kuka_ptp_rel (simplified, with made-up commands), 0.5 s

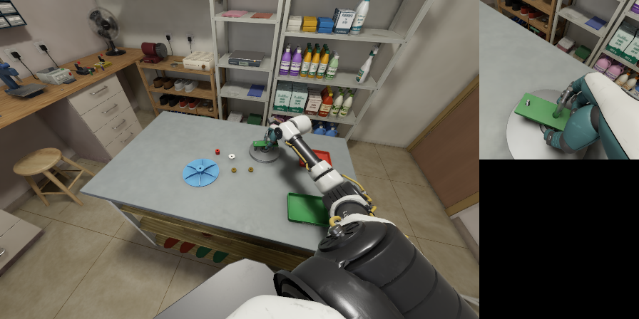R joints 17 47 84 46 -59 34, 536 -516 904, 19 32 -93, 86 -52 0, 27, tips 15 18 124, 15 76 125, 7 44 64, -10 42 57, -22 41 51. Torso joints 358. Base. Head -33 45. Camera 74 -50 1460, 57 -38 -73, -54 -84 1

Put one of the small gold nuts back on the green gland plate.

PTP_REL {A1 2.49, A2 6.21, A3 7.20, A4 3.60, A5 -7.61, A6 5.37}
GRIP(30.8)
SET_middle({middle_x 0.0, middle_y -0.1, middle_z 6.6})
SET_ring({ring_x 0.1, ring_y 0.7, ring_z 4.6})
SET_little({little_x 0.3, little_y -1.0, little_z 6.3})
